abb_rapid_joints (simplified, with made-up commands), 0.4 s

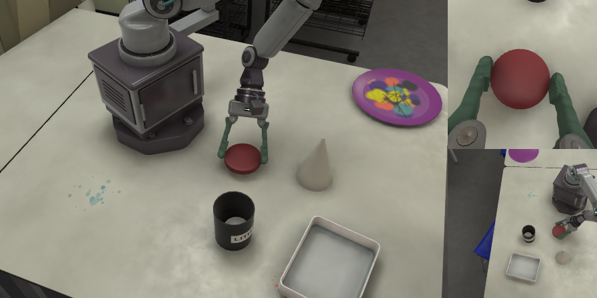R joints -43 71 140 63 -45 46, 251 45 35, 36 -53 -77, -82 -57 1, 82. Camera 691 -449 782, -48 47 -74, 70 71 0
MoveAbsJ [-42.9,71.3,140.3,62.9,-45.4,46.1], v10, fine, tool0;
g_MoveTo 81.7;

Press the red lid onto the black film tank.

MoveAbsJ [-29.8,54.5,145.7,66.5,-43.7,29.4], v300, fine, tool0;
g_MoveTo 71.9;
